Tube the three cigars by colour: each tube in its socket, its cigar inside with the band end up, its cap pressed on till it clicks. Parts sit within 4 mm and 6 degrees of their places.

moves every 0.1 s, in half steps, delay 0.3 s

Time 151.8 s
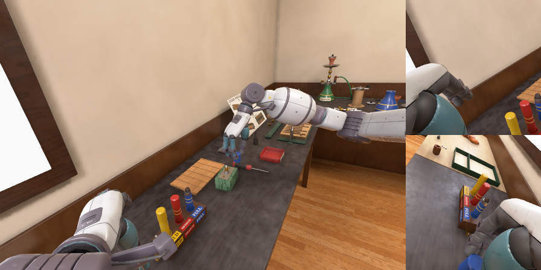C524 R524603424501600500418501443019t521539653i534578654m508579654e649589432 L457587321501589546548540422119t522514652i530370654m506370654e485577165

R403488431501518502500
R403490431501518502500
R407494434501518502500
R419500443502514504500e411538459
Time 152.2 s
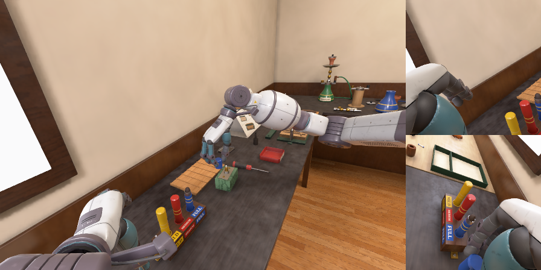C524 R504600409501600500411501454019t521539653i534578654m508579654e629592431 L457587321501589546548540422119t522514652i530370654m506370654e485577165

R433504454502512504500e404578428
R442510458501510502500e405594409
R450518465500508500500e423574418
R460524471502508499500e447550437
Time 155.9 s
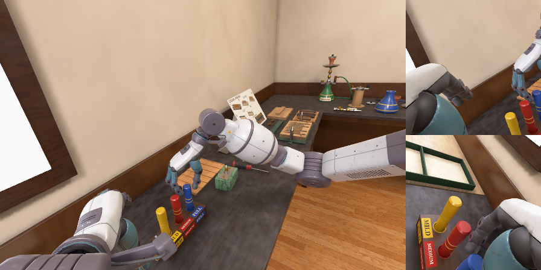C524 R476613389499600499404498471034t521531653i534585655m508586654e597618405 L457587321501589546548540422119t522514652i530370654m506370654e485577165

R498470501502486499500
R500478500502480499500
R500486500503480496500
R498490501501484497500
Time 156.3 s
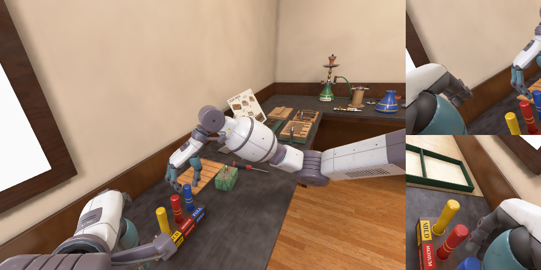C524 R476610389498600499405498470034t521531653i534585655m509586654e595616406 L457587321501589546548540422119t522514652i530370654m506370654e485577165

R500494500
R501500502500498500500
hold
R500500500t500503500i500497500m500497500
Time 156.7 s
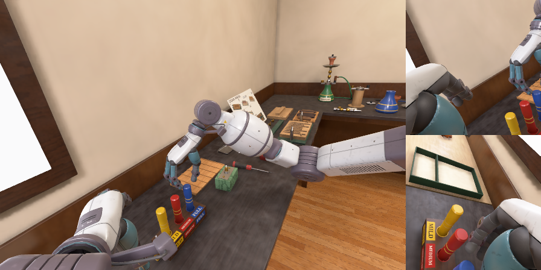C524 R475605389500600500410500457034t522531653i534585655m509585654e592612408 L457587321501589546548540422119t522514652i530370654m506370654e485577165

Rt500504500i500495500m500495500
Rt500504500
Rt500504500i500495500m500495500
Rt500503500i500495500m500495500
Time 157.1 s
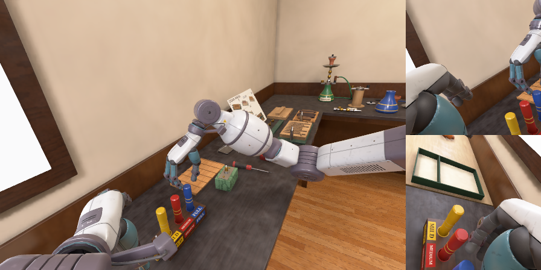C524 R476605389500600501410500456031t522532653i534584655m509584654e592612408 L457587321501589546548540422119t522514652i530370654m506370654e485577165

Rt500503500i500495500
Rt500504500i500495500m500495500
Ri500495500m500495500
Rt499504500i500495500m500495500
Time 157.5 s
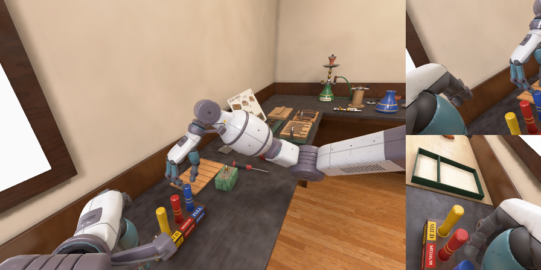C524 R476605389500600500410500456021t522537653i534577655m509578654e592612408 L457587321501589546548540422119t522514652i530370654m506370654e485577165

Rt499504500i500495500m500495500
Rt500504500i500495500m500495500
Rt500504500i500494500m500495500
Rt500504500i500495500m500495500
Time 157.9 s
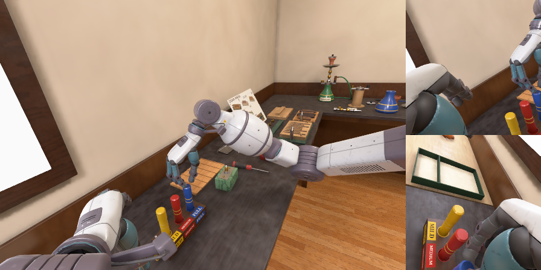C524 R476605389500600500410500456011t522541653i534572655m509572654e592612408 L457587321501589546548540422119t522514652i530370654m506370654e485577165

Rt500504500m500496500
Rt500504500
Rt500505500
Rt500503500
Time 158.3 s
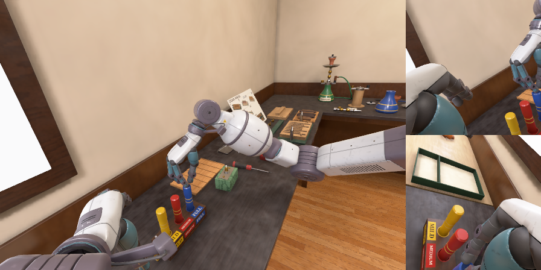C524 R476605389500600500410500456000t521546653i534565655m509566655e592612408 L457587321501589546548540422119t522514652i530370654m506370654e485577165

Rt501510497i498495498m499495498
Rt503524490i497487495m499488494
R500502500t505538480i495480491m498481489
R500508500t504532484i496484492m498485491
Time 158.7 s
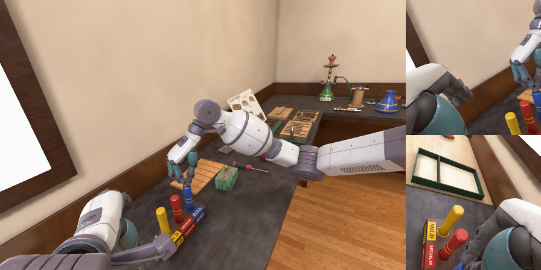C524 R476605389500600500410500456000t522550653i534565655m509564655e592612408 L457587321501589546548540422119t522514652i530370654m506370654e485577165

R500514500t503524489i497488494m498490494
R500520500t502517492i500491496m499494496
R500522500t501509495i499496498m499497498
R501528502t500502498i500499500m500501500
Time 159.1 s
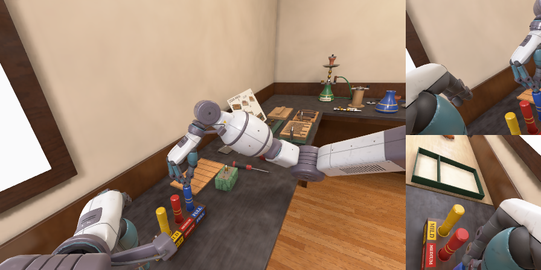C524 R476606389500600500410500456000t521554652i533562654m509561653e592613408 L457587321501589546548540422119t522514652i530370654m506370654e485577165

R499532503t502517492i498493497m499493496
R499532503t505533483i496485493m499486492
R500530504t506539479i495483491m499483490
R500524504
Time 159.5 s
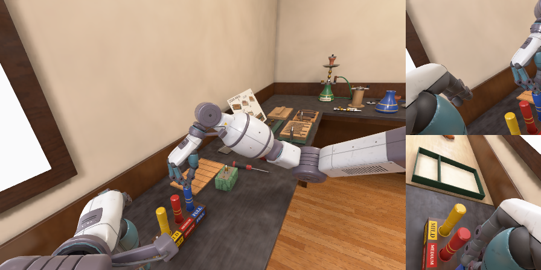C524 R476608389499600500410499456000t521552651i533561653m508562653e593614407 L458586321501589546548540422119t522514652i530370654m506370654e485577165

R499510503i493486493
R499490503t506537480i494483492
R499470503t505532484i496486493m498488492
R500452500t502509495i500502499m500503498
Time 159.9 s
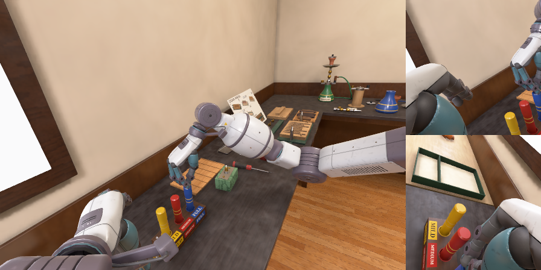C524 R476608389499600500410499456000t521555650i533560653m509560652e593614407 L458587321501589546548540422119t522514652i530370654m506370654e485577165

R501456497t500481502i500520501m500521502
Rt500471503i501523501m500521502
Rt499471504m501522503
R499502503i500512500m500513501
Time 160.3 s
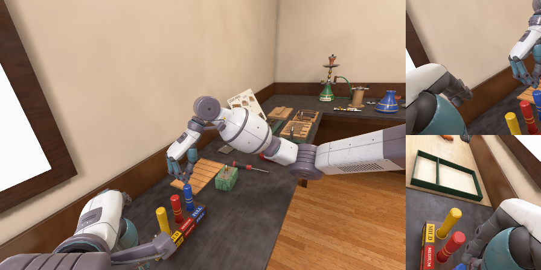C524 R476602389500600500410500456000t522556650i533564654m509562652e591611409 L457587321501589546548540422119t522514652i530370654m506370654e485577165

hold
hold
hold
R500490500
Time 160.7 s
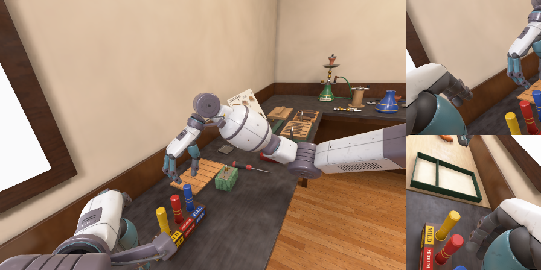C524 R476600389500600500410500456040t521528653i534588655m509588655e590610409 L457587321501589546548540422119t522514652i530370654m506370654e485577165

R500480500t500497500i500503500m500503500
R503462501t500493500i500506500m500507500
R508450503t500490500i500509500m500510500
R523444506t500489500i500511500m500511500
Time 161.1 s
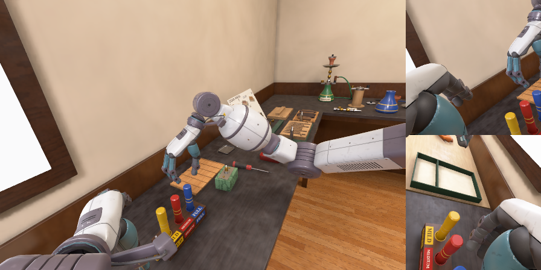C524 R476598389500600501410500456043t521526653i534590655m509590655e590609409 L457587321501589546548540422119t522514652i530370654m506370654e485577165

R541446510t500489500i500511500m500510500
R558448515t500493500i500507500
R566452518
R567456519
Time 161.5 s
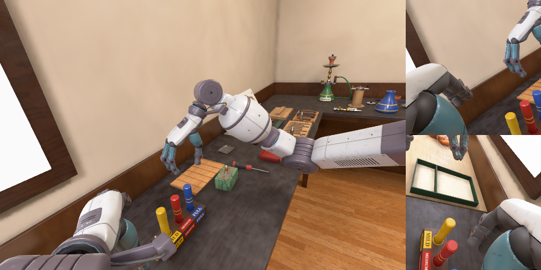C524 R479588390500600501410500456065t521516653i534600655m509601655e588605411 L457587321501589546548540422119t522514652i530370654m506370654e485577165

R561460518
R545470513
R529482508
R513492504
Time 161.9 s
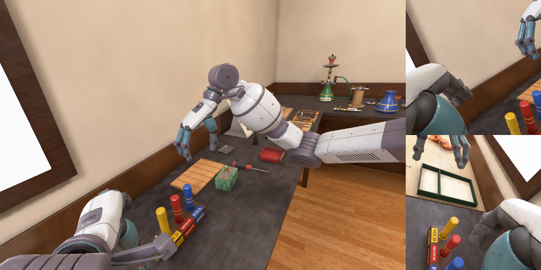C524 R491579393499600501410500456074t521511653i534605655m509606655e594602417 L457587321501589546548540422119t522514652i530370654m506370654e485577165

hold
hold
hold
hold
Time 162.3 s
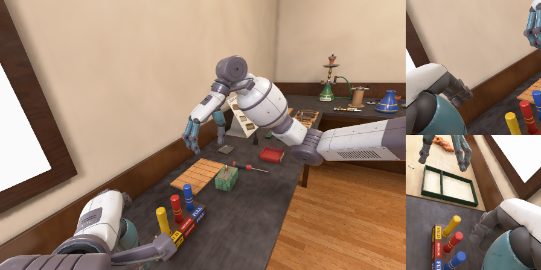C524 R498574395500600501410500456074t521511653i534605655m509606655e598601419 L457587321501589546548540422119t522514652i530370654m506370654e485577165

hold
hold
hold
hold
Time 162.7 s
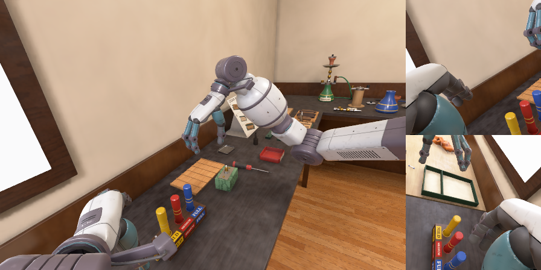C524 R498574395500600500410500456074t521511653i534605655m509606655e598600419 L457587321501589546548540422119t522514652i530370654m506370654e485577165

hold
hold
hold
hold
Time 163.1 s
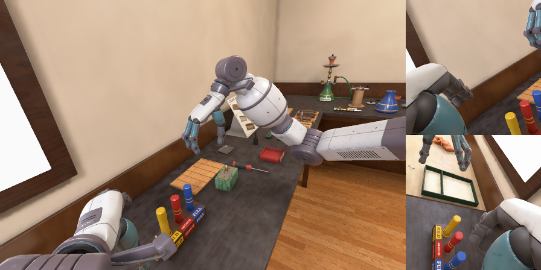C524 R498574395500600500410500456074t521511653i534605655m509606655e598600419 L457587321501589546548540422119t522514652i530370654m506370654e485577165

done
